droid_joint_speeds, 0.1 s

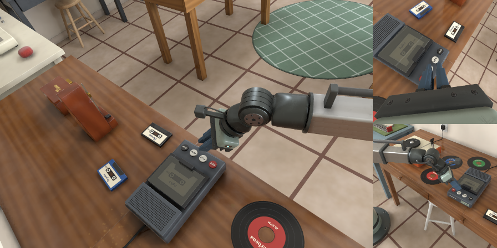R joints -28 93 118 111 0 -54 160, 817 401 108, 55 30 -78, 67 -71 21, 13. Camera 484 654 698, 55 -35 -76, -71 -68 -19

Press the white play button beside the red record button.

[0.14, 0.18, -0.046, -0.046, 0.07, -0.16, -0.08, 0.44]
